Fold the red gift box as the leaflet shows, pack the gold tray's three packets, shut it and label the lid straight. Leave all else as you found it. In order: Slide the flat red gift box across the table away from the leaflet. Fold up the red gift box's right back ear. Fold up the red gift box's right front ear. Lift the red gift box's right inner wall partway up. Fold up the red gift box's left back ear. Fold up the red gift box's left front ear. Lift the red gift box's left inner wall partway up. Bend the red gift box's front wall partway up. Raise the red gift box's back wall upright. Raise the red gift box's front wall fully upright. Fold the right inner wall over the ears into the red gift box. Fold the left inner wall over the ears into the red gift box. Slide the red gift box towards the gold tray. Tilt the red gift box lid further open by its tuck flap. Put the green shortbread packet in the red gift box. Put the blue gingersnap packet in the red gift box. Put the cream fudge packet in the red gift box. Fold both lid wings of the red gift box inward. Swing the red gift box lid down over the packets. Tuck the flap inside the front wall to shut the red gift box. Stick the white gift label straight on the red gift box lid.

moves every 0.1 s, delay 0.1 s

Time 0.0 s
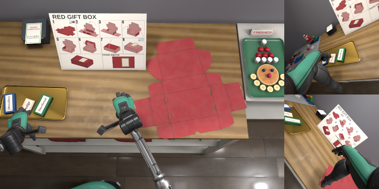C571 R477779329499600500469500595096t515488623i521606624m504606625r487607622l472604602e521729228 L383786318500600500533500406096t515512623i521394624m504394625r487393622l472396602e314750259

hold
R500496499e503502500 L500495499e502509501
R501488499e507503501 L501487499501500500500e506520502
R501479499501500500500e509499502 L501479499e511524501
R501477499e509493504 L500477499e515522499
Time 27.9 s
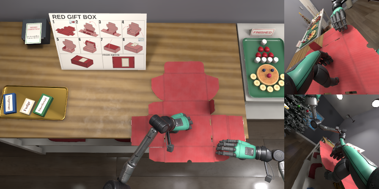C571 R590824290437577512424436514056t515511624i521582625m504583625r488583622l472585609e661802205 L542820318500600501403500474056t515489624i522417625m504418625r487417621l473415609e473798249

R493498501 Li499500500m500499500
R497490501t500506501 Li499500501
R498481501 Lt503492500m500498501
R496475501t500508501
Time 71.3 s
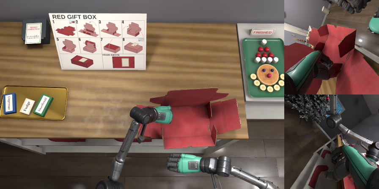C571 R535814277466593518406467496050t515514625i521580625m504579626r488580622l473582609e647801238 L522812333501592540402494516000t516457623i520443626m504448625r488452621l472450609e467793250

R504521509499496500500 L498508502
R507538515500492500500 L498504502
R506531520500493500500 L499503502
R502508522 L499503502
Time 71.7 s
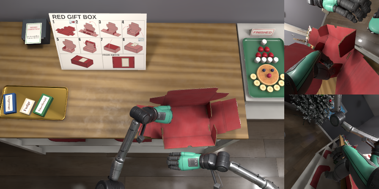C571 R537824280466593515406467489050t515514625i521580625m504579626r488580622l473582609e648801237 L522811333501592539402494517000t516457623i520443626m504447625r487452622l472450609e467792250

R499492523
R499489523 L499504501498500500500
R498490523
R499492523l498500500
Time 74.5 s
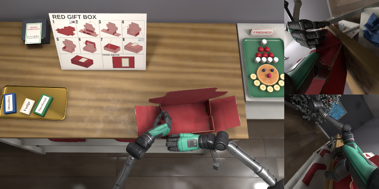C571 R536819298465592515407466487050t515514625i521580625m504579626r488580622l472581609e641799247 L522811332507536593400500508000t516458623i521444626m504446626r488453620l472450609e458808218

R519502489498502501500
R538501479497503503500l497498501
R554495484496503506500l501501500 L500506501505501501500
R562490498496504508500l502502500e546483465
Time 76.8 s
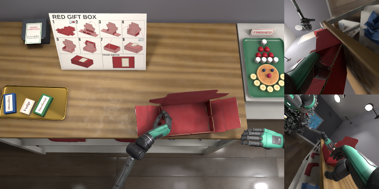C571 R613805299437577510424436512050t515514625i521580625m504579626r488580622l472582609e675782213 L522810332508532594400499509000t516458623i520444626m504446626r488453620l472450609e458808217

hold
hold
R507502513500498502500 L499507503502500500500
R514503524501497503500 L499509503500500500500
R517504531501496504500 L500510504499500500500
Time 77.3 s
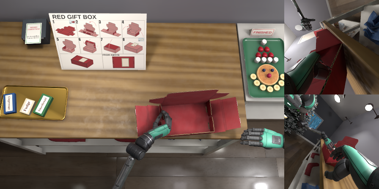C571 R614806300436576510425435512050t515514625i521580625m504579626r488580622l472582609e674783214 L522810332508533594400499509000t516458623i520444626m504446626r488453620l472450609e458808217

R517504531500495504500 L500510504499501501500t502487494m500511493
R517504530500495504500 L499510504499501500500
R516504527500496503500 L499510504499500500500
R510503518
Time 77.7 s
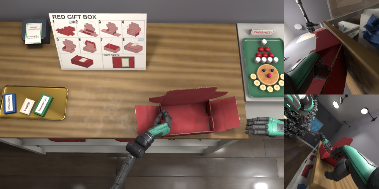C571 R621807312430572505429430506050t515514625i521580625m504579626r488580622l472582609e666788230 L522812333509538592400500509000t516458623i520444626m503447626r488453620l472450609e458808219

R503501508500499500500
hold
hold
hold
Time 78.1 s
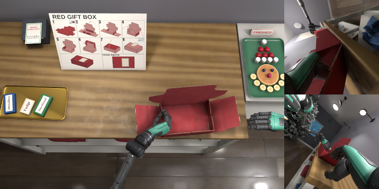C571 R623808316429571504429429504050t515514625i521580625m504579626r488580622l472582609e662788236 L522812333508540591400501509000t516458623i520445626m502447626r488453620l472450609e458808220

R489503506 Lt501488496i500505498
R477506511 L500506501504501501500t501490496m502509494
R470508514 L499506501505501501500t501491497i500504498m502508495
R472507514500501500500e490504509 L499506502505500501500t501491497r500499501
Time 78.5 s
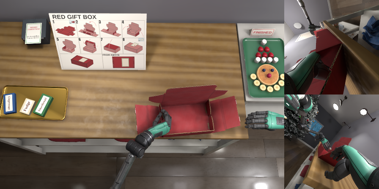C571 R619809318429571504429429504050t515514625i521580625m504579626r488580622l472582609e661789238 L522812333508540591400501509000t516458623i520445626m502447626r488453620l472450609e458808220

R482504509 Lt501492498i500504499m502508496
L500506501m501507496
hold
Lt500493497
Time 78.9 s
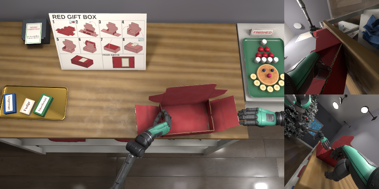C571 R611811322430571504429429504050t515514625i521580625m504579626r488580622l472582609e658790240 L522812333508539592400500509000t516459624i521444626m504446626r488452621l472450609e458808219

hold
hold
R489492500500498500500 Lt502483493i500509497m501510494r500502499
R477484499500496500500 Lt504470485i499515493m502513492r501503498
R470479499500495500500 Lt505464479i499519491m502516491r501504498
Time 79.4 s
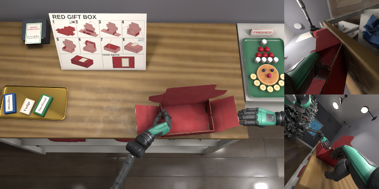C571 R610810322429571504429429504050t515514625i521580625m504579626r488580622l472582609e658790240 L522812333508538592400500509000t516459623i521445626m503447626r488453621l472450609e458808219

R470480499500495500500
R469484499500496500500 Lm498516490
R467490498500496500500 Lt506467480m502517489
R466494499500496500500e490501508
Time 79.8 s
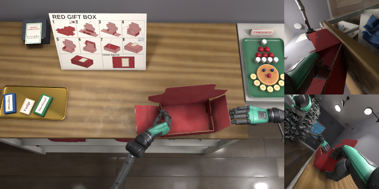C571 R598802321429571499429429499050t515514625i521580625m504579626r488580622l472582609e655790243 L522812333508538592400500509000t515456622i516444625m503446626r489457619l472450609e458808219

R465497499500496500500e489501509
R467503498500497499500e489503507
R469511498500498498500i500499500e489506505
R473517499500499496500e492505504
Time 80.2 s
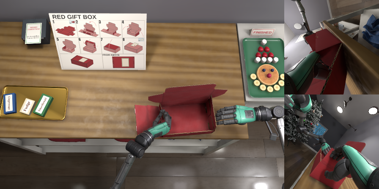C571 R584800320430571495429430495050t515514625i521579625m504579626r488580622l472582609e651791247 L522812333508538592400500509000t515456622i516444625m503446626r489457619l472450609e458808219

R476518499501500492500e495502504
R484514499501500482500i500502500m500501500
R490507499502500474500t500502500i500499500m500499500r500498500l500498500
R494504500503501471500t500506499i500497500 Lt505468481m502518489
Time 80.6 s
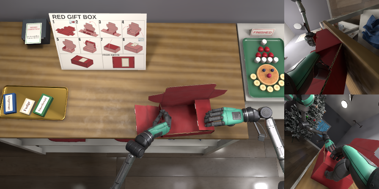C571 R575807320440580495421440494049t515514625i521579625m504578625r488580622l472582609e649791249 L522812333508539592400500509000t515456622i517444625m503446626r489457619l472450609e458808219

R495505500503501472500t501513498i500493499m500497500
R496507500502500476500t501520496i500489498m500495499
R497508500501500480500t500499501i500501500m500502501r499497500l500498500
R498508500501500483500t500502500i500498500m500500501r499493500l500494500
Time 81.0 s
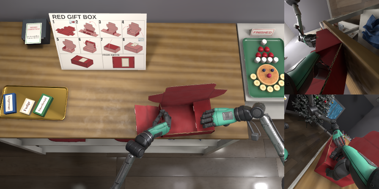C571 R574809320474597498404474492036t516524623i521574625m504576624r488578622l472580609e649784254 L521812333508539592400500509000t515456622i517444625m504446626r489457619l472450609e458808219

R498509501500500485500r500494500
R499509501499500489500t500504499i500497500m500497500r500495500l500495500
R501509502497500493500t500503500i500498501r500497500l500496500
R502510502497500495500t500503500m500498500r500497500
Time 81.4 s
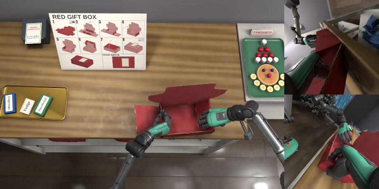C571 R574811320495600499400495492033t516525623i521571624m504575625r487571622l472574609e647780258 L521812333508539592400500509000t515456622i517444625m504446626r489457619l472450609e458808219

R501510502497500496500t500503500i500499501m500498500l500498500 Lt504468481m502519488
R501509501497500497500t500503500i500498500m500497500r500497500l500497500
R502508501497500498500t500503500i500497500r500499500
R503509501498500500500t500504500m500497500r500499500l500497500
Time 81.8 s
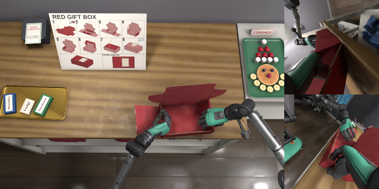C571 R575815320501600494400500493027t516528623i521568625m504572625r487568622l472570609e645780260 L521812333508539592400500509000t515456622i517444625m503446626r489457619l472450609e458808219

R503509501498500502500t500505499i500497499m500497499r500499500
R503508501t500506498i500496499m500497499l500497500
R502506501499499502500t500506498i500495499m500497499r500499500
R502506501t500506499r500499500
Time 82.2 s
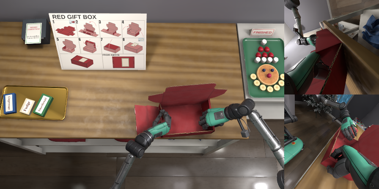C571 R576817320500600492400500493019t516533623i521565624m504569624r487567622l472567610e645781259 L521812333508539592400500509000t515456622i517444625m503446626r489457619l472450609e458808219

R502506501499498501500i500497500m500498500r500498500
R502506502499497501500t500506499i500497500m500498500
R502506502499497501500t500506498i500495499m500498500r500498500l500499500 Lt503468481m503519487
R502506502500497500500t500507498i500494499m500497500r500498499l500498500
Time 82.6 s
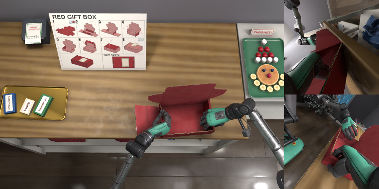C571 R577818320499600491400498490013t516536622i521563624m504566624r487565622l472566610e644781259 L521812333508539592400500509000t515456622i517444625m503446626r489457619l472450609e458808219

R502506501500498500500t500508498i499492498
R502506501500498501500t500508498m500498500r500498500 L501506502
R503506502499498502500t500510497i499490498m500497499r500499500l500499500
R504505502498499505500t500510497m500497499l500499500
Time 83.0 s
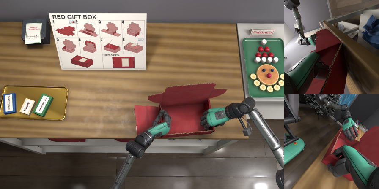C571 R577818320499600492401498487009t516539622i521563624m504564624r487563621l473564609e644781260 L521812333508539592400500509000t514456622i517444625m503446626r489457619l472450609e458808219

R504504502498500509500t500511497i500488497m500496499r500498500l500498500
R505503502497501512500t500512496i500487496m500495499
R504502502497501512500t500512496i500487496l500498500 Lm503520486
R504500502497501512500t500513495i499486495m500496499r500498499l500498500
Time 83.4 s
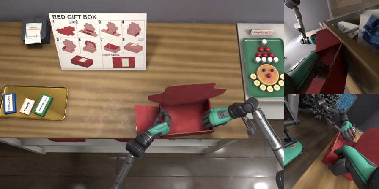C571 R578818320488599489402487487004t516542621i521561625m504561624r487561621l473562609e644783258 L521812333508539592400500509000t514456622i517444625m503446626r489457619l472450609e458808219

R503499502498501512500t500514494i499484494m500494498r500497499e504504495
R502498501t500515494i499483494l500497499
R502498501499500504500t501516493i499483494m501493497
Rt501518492i499482493r501497499l501497499
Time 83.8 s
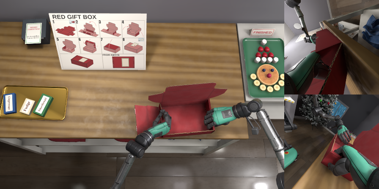C571 R578818320475596486404474488004t516542622i521561625m504561624r487560621l472561610e645784257 L522812333508539592400500509000t514456622i517444625m503446626r489457619l472450609e458808219

R501499502t501519491m501493497
R501499502499501501500
R500501502495501500500i499484494
R500502503490500498500t500515494i499486495m500494497
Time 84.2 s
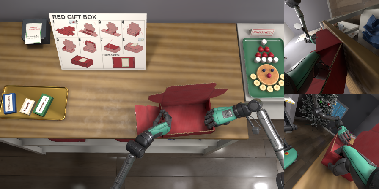C571 R578818320475596485404473488003t516542621i521560625m505560624r488560621l473561609e645784257 L522812333508539592400500509000t514456622i517444625m503446626r489457619l472450609e458808219

R500503503487500498500t500511496i499488496m500495498r500498500l500498500 Lt502469482i503519492m503521485
R500505503486500497500t499509497r500499500
R500507503486501497500t499508497m500496498l499499500
R500509503485501496500t500508498i500489496m500497499
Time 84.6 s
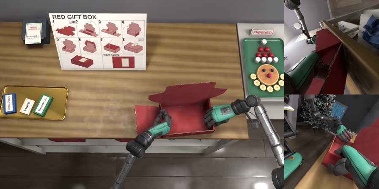C571 R578818320478593471404475491004t516541622i520560625m504560624r488560621l474561609e639782262 L522812333508539592400500508000t514456622i518444625m503446626r489457619l472450609e458808220

R500511503484501496500t500507497i500490496m500498499 Li501518492
R501513503483501496500t500507498i500491497l497499500
Rt501510497i500493498m500499500l498498500
R502513501491502499500t501510497i500494498
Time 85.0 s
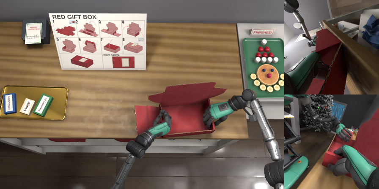C571 R578818320483589457403478493005t515539623i521559625m504559624r488559621l475562609e631778267 L522812333507539592400500508000t515456622i518444625m503446626r489457619l472450609e458808220

hold
Rt501509497
hold
R502514501491503499500
R502516501489503499500
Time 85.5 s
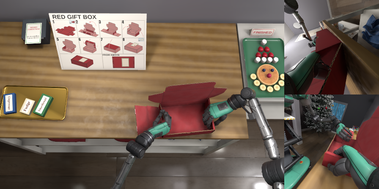C571 R578818320484588456403479492005t516539623i521559625m504559624r488559621l475561609e629778268 L522812333507539592400500508000t514456622i518444625m503446626r489457619l472450609e459808220

R501518501488504499500
R502519501488504499500
hold
R502519500489504499500
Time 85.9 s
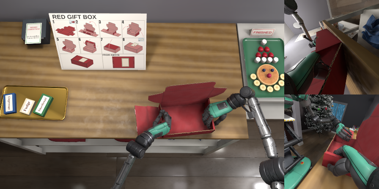C571 R577818321485587453403479492005t516538623i521558625m504559624r488559621l475561609e626776269 L522812333507539592400500508000t515456622i518444625m503446626r489457619l472450609e459808220

hold
hold
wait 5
R502519500488505499500
hold
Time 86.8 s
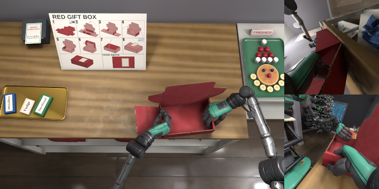C571 R577819321485587453403479492005t516538623i521558625m504559624r488559621l475561609e626776269 L521812333507539592400500508000t515456622i518444625m503446626r489457619l472450609e459808220

hold
R503520499
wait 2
R503520498487505500500t500508497i499496498
R503521498t500507498m500501500
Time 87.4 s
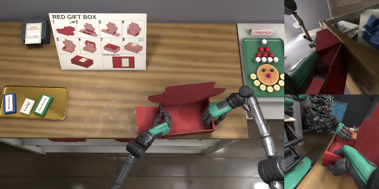C571 R577819321485587453403479492005t517538623i521558625m504559624r488559621l475561609e625776270 L521812333507539592400500507000t515456622i518444625m503446626r489457619l472450609e459808220

R503522497487505499500i500496499
R503522496486505498500t500507498i500497499
hold
Rt500506499
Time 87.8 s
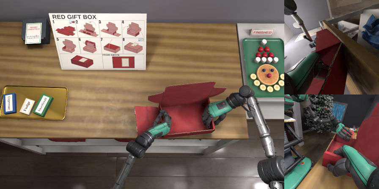C571 R577819321485586452403479492006t516538623i521558625m504559624r488559621l474561609e624775270 L521812333507539592400500507000t515456622i518444625m503446626r489457619l472450609e459808220

hold
hold
R503519497489504499500t500503499i500498499l499500500 Lt501470482
R503515497492504499500t500500499i500501500l500499500
R502511498494503500500t500499500m500501500r500501500l500501500
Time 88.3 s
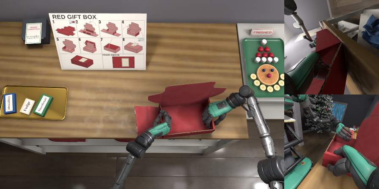C571 R577819321485587452403479492007t516538623i521559625m504559624r488559621l474561609e625776270 L521812333507539592400500507000t514456622i518444625m503446626r489457619l472450609e459808220

R502506498495502500500t500498500i500501500m500502500r500502500l500502500
R501502499497502501500t500498500i500502500m500503500r500503500l500503500
R501499500499502501500t500497500i500503500m500504500r500504500l500503500
R500499500t500497500m500502500l499503500
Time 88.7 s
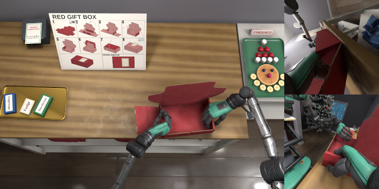C571 R577819321485588455402479492011t516535623i521561625m504561624r488561621l475563609e628778268 L522812333507539592400500508000t514456622i518444625m503447626r489457619l472450609e458808219

R500500500498501501500l500502500
Rl500502500
hold
Rt499498502i500499501m500500502r500499501l498502500 Lt500477488i502515494m502515491
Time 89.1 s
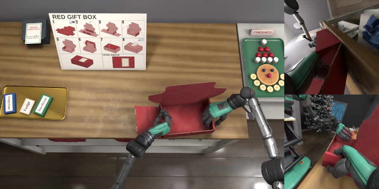C571 R578818321484588455403479492015t516533623i521563625m504563624r488564621l475566609e629778268 L522812333508539592400500508000t514456622i518444625m503447626r489457619l472450609e458808219

Rt499500502i500497501m500498502r500496501 L500505502500498500500t500492497i501505499m501506497
Ri500496500m500497501l498501500 L500503502496496500500t500501500i499500500m499500500r500499500l500499500
Rt500504500i500493499m500494499r500494500 L501502502493494500500t500501500i499499500m499499500r500498500l500498500
R500501500501500500500t500505500i500494500m500494500r500494500 L501500503492493500500t500501499i499498499m500498499r500497500l500497500
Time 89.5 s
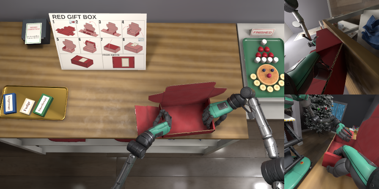C571 R577818321484588454403479493014t515532624i521561626m504562626r488561622l473568609e629778268 L522812333505542591400500505000t514458623i518443626m503445626r489456619l472449609e459809220

R501501500t500505500i500499500m500495500r500494500 L501499503491492500500t500501499i500498499m500498499r500497500l500497500
Rt500499500i500501500m500495500r500494500 L501498502490492500500t500502500i499497500r500497501l500497500
Rm500494499r500497499 L501495500488494499500t501509501i501493500m500492500r499488502l500490500
Rt500507498i500495499m500499499 L500489499486496497500t501515502i502488500m501487500r499474503l500486500e509498517
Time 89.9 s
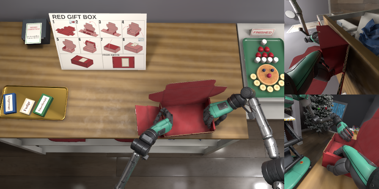C571 R578818321484588455403479493008t515535625i521558626m504556626r488555623l472568609e629778268 L522812334496553585400500495003t514460622i517441625m503443626r489454619l472446609e463810223

Rt500515496i500492498m500500499r500499499l500499500 L500477496481499494500t501517502i503487500m501489499r499467502l500483500
Rt501519494i499490497m500499499 L499465492476502490500t500504501i502499500m501499500r500488501l500495500
Rt501516495m500497498 L495460488474504488500t500504500i502498500m501498500r500498500l500495500
Rm500496498r500498499l500499500 L490464485474503485500t500507500i501494500m500492500r500498500l500492500
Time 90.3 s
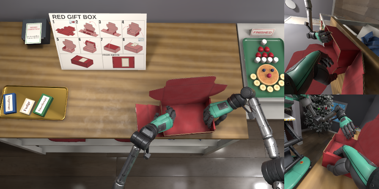C571 R578818321484588455403479493005t516536624i521557626m504556625r487554622l472568609e629778268 L522804331499573568400506492030t515475624i520429625m504431625r488425622l472430609e465806233

Rt501514495 L480472481477501481500t500512500i501490500m500488500r500492500l501488500
L472480478480499478500t500509500i500493500
L466486476482497476500
L464488475483496475500l500499500
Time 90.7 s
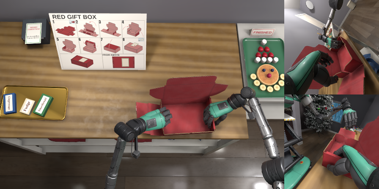C571 R578818321484588455403479493005t516536624i520557626m504556625r487554622l472567609e629778268 L516792323521589541404528490048t515484624i521422625m504421625r488421622l473419609e463802237

L464490474482496475500
L467491476483496477500e499509482
L479494484489498485500
L491498494
